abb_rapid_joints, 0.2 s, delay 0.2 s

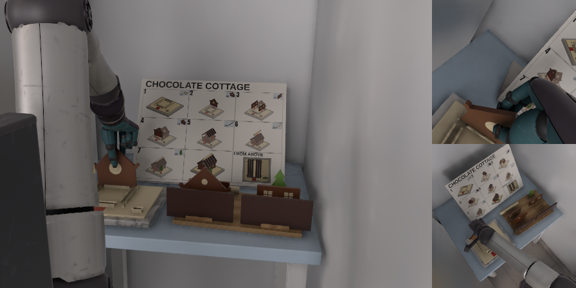R joints -26 25 -9 88 -8 30 18, 619 184 92, 3 0 -100, 99 12 3, 3, tips 15 36 124, 24 54 125, 6 53 125, -10 43 56, -22 42 51. Torso joints 559. Base. Camera -307 -244 430, 94 18 -28, 19 -98 2
MoveAbsJ [-26.4,24.8,-9.4,88.4,-7.7,29.6,17.7], vmax, fine, tool0;
g_MoveTo 2.9;
Set_thumb [15.3,35.7,124.0];
Set_index [24.2,54.2,125.1];
Set_middle [5.7,52.9,124.9];
Set_ring [-10.4,43.5,56.2];
Set_little [-21.9,41.7,50.9];
Set_torso [559.3];
Set_base [0.0,0.0,0.0];

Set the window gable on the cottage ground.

MoveAbsJ [-21.9,24.5,-6.0,89.7,-3.1,27.5,13.9], vmax, fine, tool0;
g_MoveTo 0.3;
Set_thumb [16.1,51.4,118.5];
Set_index [22.3,47.9,122.7];
Set_middle [5.1,43.7,120.5];
Set_ring [-10.2,42.9,56.0];
Set_little [-21.2,40.9,51.3];
